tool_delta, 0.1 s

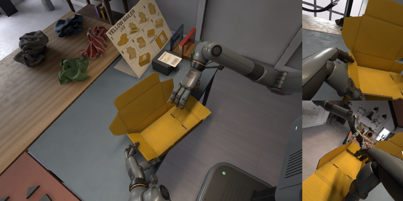R 105 699 461, -10 96 -26, -64 -26 -72, 96, tips 17 -26 116, 31 120 115, 6 121 116, -19 121 112. L -89 720 220, 43 60 67, 83 3 -56, 95, tips 16 7 124, 28 -98 125, 6 -113 123, -17 -98 121. Base. Camera 794, -8 83 55, 100 10 0

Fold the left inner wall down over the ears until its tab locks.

R486452489493505503500t500498499i500500500m500500500r500501500 L492501506497499496485t501498501i500499500m500508502r499499500 B500500500
